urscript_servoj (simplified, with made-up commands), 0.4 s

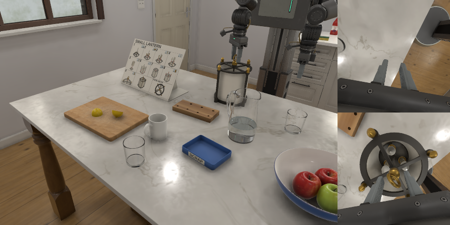R joints 109 -6 -128 78 -55 26 32, 566 -19 233, 0 0 -100, -59 -81 0, 48. L joints 102 40 -120 118 -66 -2 -97, 448 282 182, -1 0 -100, -99 -13 1, 28. Torso joints 931. Base. Camera 1782 543 622, -67 -57 -48, -65 76 0
right: servoj([1.8971, -0.1026, -2.2257, 1.3537, -0.9570, 0.4561, 0.5548])
right: rq_move(144)
left: servoj([1.7746, 0.6963, -2.0959, 2.0675, -1.1508, -0.0343, -1.6951])
left: rq_move(190)
set_torso([0.931])
set_base([0.000, 0.000, 0.0000])

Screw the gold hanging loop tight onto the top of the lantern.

right: servoj([1.8853, -0.0950, -2.2009, 1.3474, -0.9839, 0.4443, 0.3277])
right: rq_move(246)
left: servoj([1.7744, 0.6963, -2.0959, 2.0657, -1.1506, -0.0333, -1.6967])
set_base([0.000, 0.000, 0.0001])
